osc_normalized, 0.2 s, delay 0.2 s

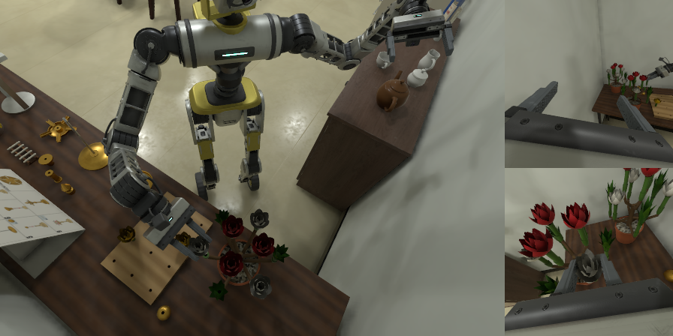R 592 -197 299, 61 55 -58, 67 -74 0, 40. L 320 421 559, 91 -41 -10, -42 -83 -36, 110. Base. Camera 733 -157 918, -45 20 -87, 26 96 8

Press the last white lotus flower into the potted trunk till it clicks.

[0.001, 0.003, -0.003, 0.000, 0.000, 0.000, 0.35, 0.000, 0.000, 0.000, 0.000, 0.000, 0.000, -1.00, 0.000, 0.000, 0.000]
